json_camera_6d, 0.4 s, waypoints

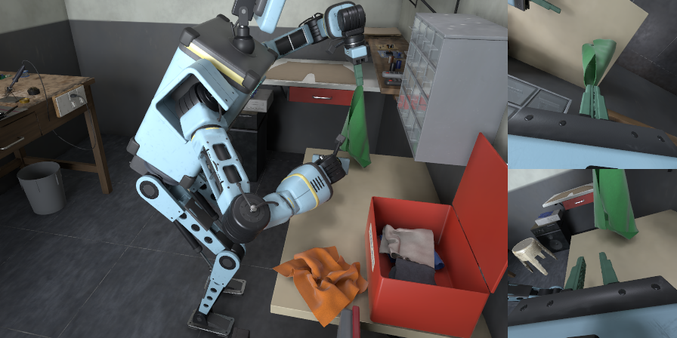R 257 -30 1240, 22 -16 96, 97 14 -20, 26. L 361 -298 1269, 25 88 41, 0 -42 91, 1. Base. Camera 672, 0 -87 -49
{"right": {"position": [0.257, -0.030, 1.240], "rotation": [0.100, -0.978, -0.181, 0.971, 0.135, -0.197], "gripper": 0.026}, "left": {"position": [0.361, -0.298, 1.269], "rotation": [-0.968, 0.225, 0.106, 0.002, -0.420, 0.907], "gripper": 0.001}, "base": [0.000, 0.000, 0.000]}

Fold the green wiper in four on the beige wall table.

{"right": {"position": [0.295, -0.047, 1.260], "rotation": [0.033, -0.984, -0.173, 0.998, 0.042, -0.047], "gripper": 0.026}, "left": {"position": [0.361, -0.298, 1.269], "rotation": [-0.969, 0.225, 0.106, 0.002, -0.420, 0.908], "gripper": 0.002}, "base": [0.000, 0.000, 0.000]}
